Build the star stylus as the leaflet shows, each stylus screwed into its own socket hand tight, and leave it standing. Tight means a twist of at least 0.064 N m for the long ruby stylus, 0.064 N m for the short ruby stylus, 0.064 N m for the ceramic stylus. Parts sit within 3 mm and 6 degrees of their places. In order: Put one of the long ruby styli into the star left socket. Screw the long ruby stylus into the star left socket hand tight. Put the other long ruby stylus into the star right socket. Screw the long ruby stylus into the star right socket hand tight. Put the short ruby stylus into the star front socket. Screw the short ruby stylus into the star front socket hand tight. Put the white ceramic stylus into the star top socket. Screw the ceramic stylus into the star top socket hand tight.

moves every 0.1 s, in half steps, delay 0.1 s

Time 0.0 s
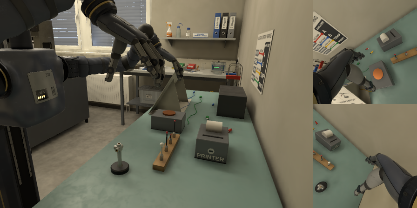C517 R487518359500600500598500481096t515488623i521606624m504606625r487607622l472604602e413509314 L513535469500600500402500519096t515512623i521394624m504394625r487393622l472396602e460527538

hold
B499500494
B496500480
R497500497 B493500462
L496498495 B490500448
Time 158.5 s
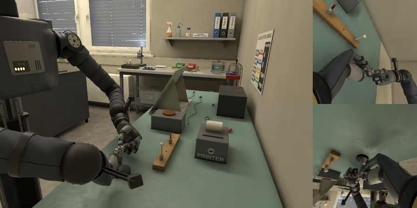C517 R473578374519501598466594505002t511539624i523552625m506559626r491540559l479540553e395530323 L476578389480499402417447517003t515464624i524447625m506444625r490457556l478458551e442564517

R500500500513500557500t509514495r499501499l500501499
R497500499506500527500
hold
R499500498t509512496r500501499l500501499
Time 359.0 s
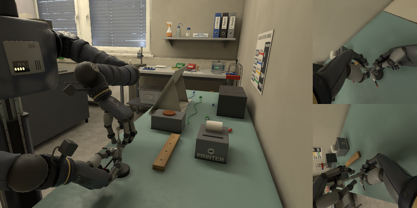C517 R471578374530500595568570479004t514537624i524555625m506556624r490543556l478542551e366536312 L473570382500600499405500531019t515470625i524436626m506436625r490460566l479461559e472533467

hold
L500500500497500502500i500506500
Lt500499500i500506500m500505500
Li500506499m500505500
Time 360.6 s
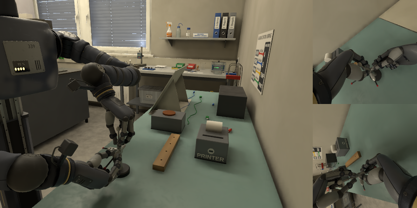C517 R471578374530500595568570479004t514537624i524555625m506556624r490543556l478542551e366536312 L473571382498600490409502541004t516464624i524446625m506445625r490460560l479460554e472535474

L502498499498534497500e509486529
L500498500499534498500
L500500500499532498500t499486495m500506497r500499499l500499499
L500498500498532497500
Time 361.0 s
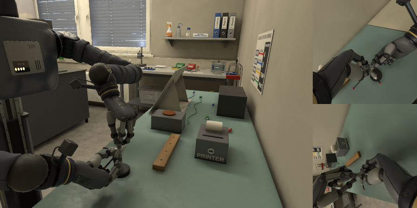C517 R471578374530500595568571479004t514537624i524555625m506556624r490543556l478542551e366536312 L473571382497600491422504563003t518463624i525445626m506445624r490459557l479459552e474533480

L500498500498534497500
L500500500498534497500t497484494i497511496m500506497r499499499
L500498500499532498500t496482493i497512495m500507497l500500499
L500498500499532498500t496481492i496514494r499499499
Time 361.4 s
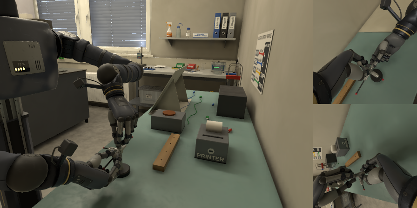C517 R471578374530500595568570479004t514537624i524554625m506556624r490543556l478542551e366536312 L473571382498600490440507580002t519463624i525444626m506446624r490458557l478458551e474532486

L500498500498534497500m500507496
L500498500498534497500t495481492e506480515
L500498500499532498500t494482493m500506497
L500498500499532498500
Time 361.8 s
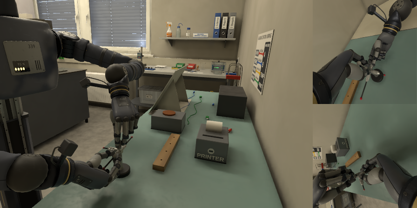C517 R471578374530500595568571479004t514537624i524554625m506556624r490543556l478542551e366536312 L474571382498600491463508592001t520462624i524444626m506448624r489457556l478458551e475529489

L500498500499534498500t491482493m500505498
L500498500499528498500t495490497i498509497m500502499
Lt499499500i500501500m500499500
Lt499502500i500499500m500497500
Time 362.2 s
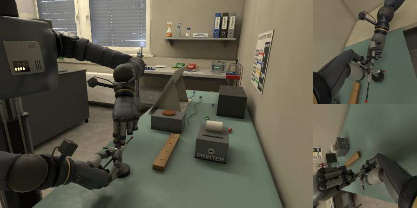C517 R471578374530500595568571479004t514536624i524554625m506556624r490543556l478542551e366536312 L474571382498600490483509598001t522462624i524443626m506449624r489457556l478458551e476526491

Lt499503500i500498500m500496500
Lt498504499i500497499m500495500
Lt497507500i500493499m500490501r500501502l500501501
Lt496506500i499494499m501489501r500500504l500501504
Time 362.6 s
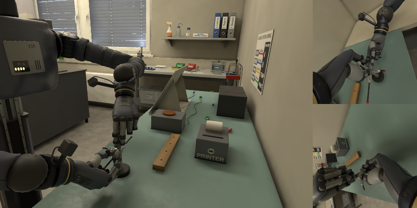C517 R471578374530500595568570479004t514537624i524554625m506556624r490543556l478542551e366536312 L474570382498599490483509598008t521466624i524440626m506445624r489457556l478458551e476526491

Lt496503501i499497500r500501504l501502506
Lt496501501m500497501r500502507l501500504
Li500501500l501500502
L500502500506500499500t498500500r500501505l500500502
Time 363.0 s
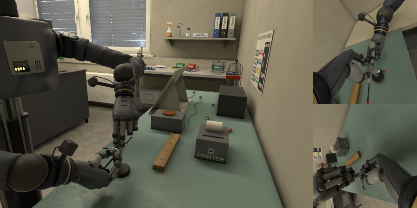C517 R471578374530500595568570479004t514537624i524555625m506556624r490543556l478542551e366536312 L473570382498599490483509598020t516470625i523436626m506435625r490460562l478460556e476526491

L499502498518500495500m500501500
L500500496522498494500l500500502
L500498496514498497500
Ll501500501
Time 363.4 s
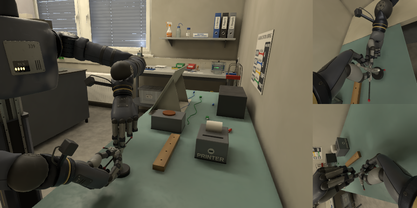C517 R471578374530500595568570479004t514537624i524555625m506556624r490543556l478542551e366536312 L473570382500600502482498598019t515470625i524436625m506436625r490460566l478460558e477523486

hold
hold
Ll500501501
hold
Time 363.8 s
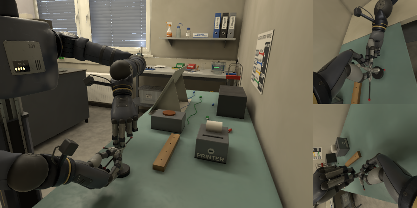C517 R471578374530500595568570479004t514537624i524555625m506556624r490543556l478542551e366536312 L473570382500600503482498598019t515470625i524436625m506436625r490460566l479460559e477523485

Lt500504500i500496500m500496500
R499504498
L500502500t500503500i500497500m500497500
hold
